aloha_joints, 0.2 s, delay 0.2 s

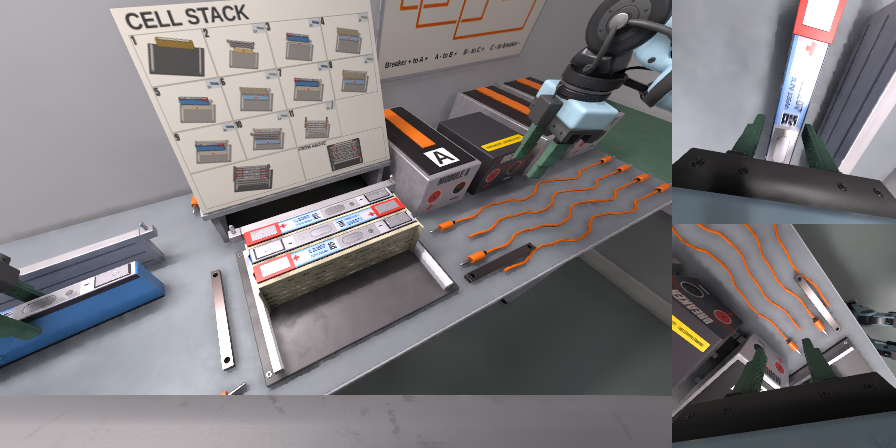R joints 131 51 -95 81 -82 98 -55, 564 -362 187, 1 0 -100, -100 7 -1, 50. L joints 121 100 -96 124 89 -90 -36, 322 489 68, -1 0 -100, 86 50 -1, 52. Torso joints 416. Base. Head 0 50. Camera 186 0 457, 64 0 -77, 0 -100 0
[2.109, 1.753, -1.684, 2.166, 1.545, -1.566, -0.628, 0.48, 2.285, 0.887, -1.654, 1.420, -1.429, 1.711, -0.966, 0.45, 0.416, 0.000, 0.000, 0.000, 0.000, 0.873]

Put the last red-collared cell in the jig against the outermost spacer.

[2.106, 1.753, -1.684, 2.166, 1.543, -1.562, -0.628, 0.11, 2.285, 0.887, -1.654, 1.420, -1.429, 1.711, -0.966, 0.45, 0.416, 0.000, 0.000, 0.000, 0.000, 0.872]
